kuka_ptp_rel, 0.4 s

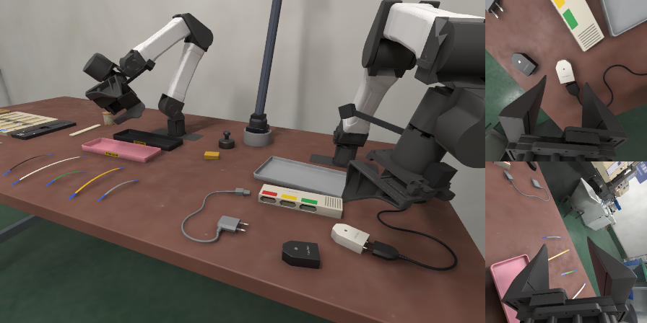R joints -33 -28 152 15 24 77, 318 -262 967, 73 61 -31, 54 -25 80, 72. L joints -12 34 67 85 80 31, 422 325 902, -6 -19 -98, -70 71 -10, 67. Camera 869 266 1135, -85 -31 -42, -36 93 4

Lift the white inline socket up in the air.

R: PTP_REL {A1 9.72, A2 4.63, A3 -4.20, A4 -4.66, A5 2.55, A6 -7.31}
R: GRIP(70.4)
L: PTP_REL {A1 -3.76, A2 1.82, A3 0.00, A4 -0.07, A5 -4.17, A6 8.93}
L: GRIP(64.4)
